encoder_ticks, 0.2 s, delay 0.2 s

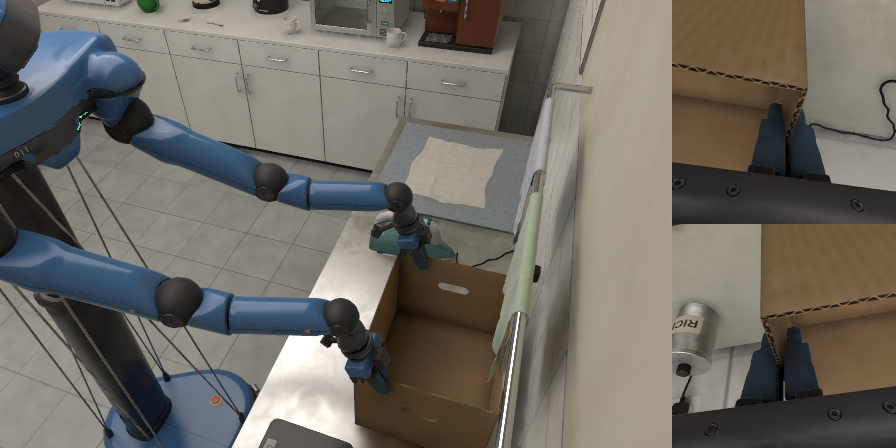R joints -16 59 32 -7 -68 17, 796 -39 229, 41 0 -91, 0 100 0, 9. L joints 11 58 35 4 -73 -12, 795 340 229, 36 0 -93, 0 100 0, 7. Torso joints 830. Camera 936 -601 1256, -28 67 -68, 94 35 -4
1868,2723,2415,1970,1271,2243,9,2174,2710,2450,2096,1219,1916,7,830

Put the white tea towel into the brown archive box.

1868,2720,2420,1971,1267,2242,44,2175,2707,2455,2096,1216,1916,44,830
